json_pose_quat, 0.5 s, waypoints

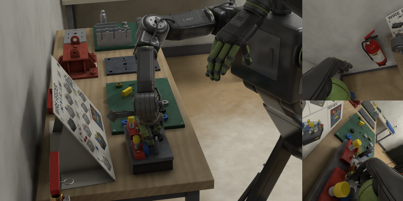R 463 -82 925, -12 7 -99, -46 -89 -1, 8, tips 17 30 107, 18 62 108, 7 44 65, -10 42 58, -21 41 53. L 403 212 1278, 0 0 -100, -100 0 0, 96, tips 15 12 123, 21 -106 124, 4 -106 125, -13 -107 122, -28 -104 102. Base. Camera 1109 1028 1766, -45 -76 -47, -85 53 -4
{"right": {"position": [0.463, -0.082, 0.925], "rotation": [0.020, -0.969, 0.237, 0.066], "gripper": 0.008, "thumb": [0.017, 0.030, 0.107], "index": [0.018, 0.062, 0.108], "middle": [0.007, 0.044, 0.065], "ring": [-0.010, 0.042, 0.058], "little": [-0.021, 0.041, 0.053]}, "left": {"position": [0.403, 0.212, 1.278], "rotation": [0.001, 0.708, -0.707, 0.000], "gripper": 0.096, "thumb": [0.015, 0.012, 0.123], "index": [0.021, -0.106, 0.124], "middle": [0.004, -0.106, 0.125], "ring": [-0.013, -0.107, 0.122], "little": [-0.028, -0.104, 0.102]}, "base": [0.000, 0.000, 0.000]}

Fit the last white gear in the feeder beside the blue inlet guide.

{"right": {"position": [0.463, -0.082, 0.924], "rotation": [0.017, -0.970, 0.234, 0.067], "gripper": 0.016, "thumb": [0.017, 0.026, 0.107], "index": [0.017, 0.068, 0.108], "middle": [0.007, 0.045, 0.063], "ring": [-0.010, 0.042, 0.057], "little": [-0.021, 0.042, 0.051]}, "left": {"rotation": [0.001, 0.708, -0.706, 0.000]}}
